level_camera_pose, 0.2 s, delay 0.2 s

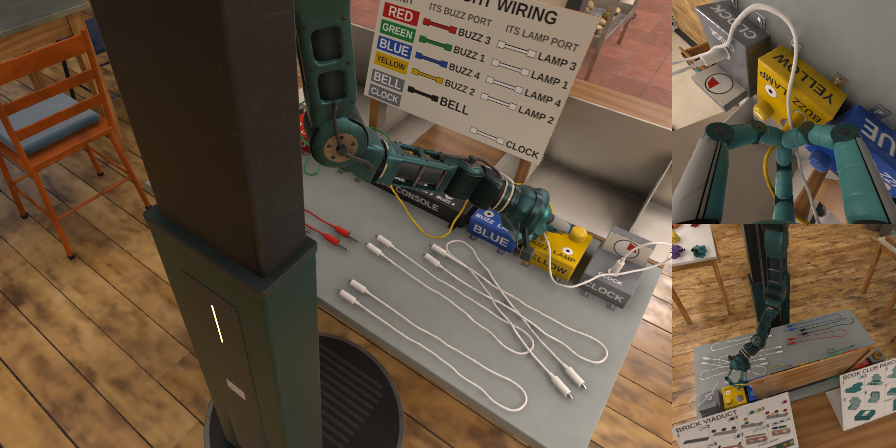R 429 703 702, 68 68 25, -61 35 71, 1, tips 0 -10 136, 6 3 133, -9 5 137. Base. Camera 781, 0 70 71, 100 -1 0
R607676426568568525439535571001t500500500i500500500m500500500 B500500500

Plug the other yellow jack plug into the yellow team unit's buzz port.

R601669424569568525439535571024t500489500i511507503m491505499
